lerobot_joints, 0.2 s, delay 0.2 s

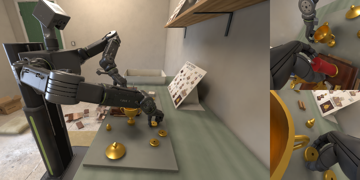R joints 92 37 -115 75 107 -31 -15, 633 -157 27, 1 0 -100, 71 70 1, 35, tips 13 14 104, 20 62 105, 5 61 105, -8 34 48, -18 35 44. L joints 120 18 -117 123 64 -54 86, 435 -36 146, 2 3 -100, -86 50 -1, 46, tips 13 -10 105, 20 -68 105, 5 -68 105, -8 -34 54, -18 -33 49. Torso joints 672. Base. Camera 567 -709 440, -6 93 -37, 100 6 0
{"right_j1.pos": 92.2, "right_j2.pos": 36.6, "right_j3.pos": -114.5, "right_j4.pos": 75.0, "right_j5.pos": 107.4, "right_j6.pos": -31.2, "right_j7.pos": -14.6, "right_grip.pos": 44, "right_thumb_x.pos": 12.9, "right_thumb_y.pos": 14.0, "right_thumb_z.pos": 104.3, "right_index_x.pos": 20.0, "right_index_y.pos": 62.3, "right_index_z.pos": 105.5, "right_middle_x.pos": 5.0, "right_middle_y.pos": 61.4, "right_middle_z.pos": 105.1, "right_ring_x.pos": -8.4, "right_ring_y.pos": 34.3, "right_ring_z.pos": 48.2, "right_little_x.pos": -18.0, "right_little_y.pos": 34.6, "right_little_z.pos": 43.8, "left_j1.pos": 120.1, "left_j2.pos": 18.4, "left_j3.pos": -116.6, "left_j4.pos": 122.5, "left_j5.pos": 64.2, "left_j6.pos": -53.8, "left_j7.pos": 85.9, "left_grip.pos": 57, "left_thumb_x.pos": 12.6, "left_thumb_y.pos": -10.1, "left_thumb_z.pos": 104.5, "left_index_x.pos": 19.8, "left_index_y.pos": -68.2, "left_index_z.pos": 104.9, "left_middle_x.pos": 4.8, "left_middle_y.pos": -68.4, "left_middle_z.pos": 104.9, "left_ring_x.pos": -8.0, "left_ring_y.pos": -33.7, "left_ring_z.pos": 54.2, "left_little_x.pos": -17.8, "left_little_y.pos": -32.8, "left_little_z.pos": 48.9, "t1.pos": 672.0, "forward.pos": 0.0, "left.pos": 0.0, "turn_left.pos": 0.0}

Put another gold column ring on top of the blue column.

{"right_j1.pos": 97.1, "right_j2.pos": 36.9, "right_j3.pos": -115.5, "right_j4.pos": 79.1, "right_j5.pos": 105.7, "right_j6.pos": -33.2, "right_j7.pos": -9.1, "right_grip.pos": 25, "right_thumb_x.pos": 13.9, "right_thumb_y.pos": 26.8, "right_thumb_z.pos": 102.3, "right_index_x.pos": 18.9, "right_index_y.pos": 53.6, "right_index_z.pos": 103.7, "right_middle_x.pos": 5.0, "right_middle_y.pos": 54.9, "right_middle_z.pos": 103.6, "right_ring_x.pos": -8.7, "right_ring_y.pos": 35.1, "right_ring_z.pos": 47.2, "right_little_x.pos": -17.8, "right_little_y.pos": 35.1, "right_little_z.pos": 43.2, "left_j1.pos": 127.4, "left_j2.pos": 23.2, "left_j3.pos": -112.6, "left_j4.pos": 120.8, "left_j5.pos": 78.2, "left_j6.pos": -54.1, "left_j7.pos": 74.1, "left_grip.pos": 71, "left_thumb_x.pos": 12.5, "left_thumb_y.pos": -4.4, "left_thumb_z.pos": 104.5, "left_index_x.pos": 19.8, "left_index_y.pos": -74.2, "left_index_z.pos": 104.8, "left_middle_x.pos": 4.8, "left_middle_y.pos": -74.5, "left_middle_z.pos": 104.9, "left_ring_x.pos": -8.0, "left_ring_y.pos": -33.7, "left_ring_z.pos": 55.8, "left_little_x.pos": -17.3, "left_little_y.pos": -32.9, "left_little_z.pos": 50.1, "t1.pos": 671.3, "forward.pos": 0.1, "left.pos": -0.2, "turn_left.pos": 0.0}
